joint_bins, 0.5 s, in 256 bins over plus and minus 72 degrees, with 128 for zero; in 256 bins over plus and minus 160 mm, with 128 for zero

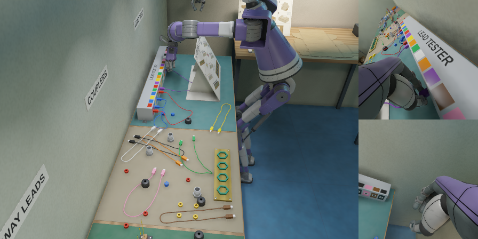R joints 148 69 -95 131 79 -89 70, 441 -239 333, 1 0 -100, 99 -17 1, 23, tips 15 28 124, 24 65 125, 6 66 125, -10 40 66. L joints 114 6 -116 66 86 -100 161, 536 96 51, 0 -1 -100, 18 -98 0, 5, tips 18 -35 125, 21 -58 126, 4 -52 122, -10 -40 65. Torso joints 426. Base. Camera -2 1736 966, 22 -76 -60, -96 -28 -1

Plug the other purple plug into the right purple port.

128 128 128 128 128 128 128 61 128 128 128 128 128 128 128 128 128 128 128 128 127 125 128 117 127 129 120 0 128 128 128 128 128 128 128 128 128 128 128 128 128 128 128 128
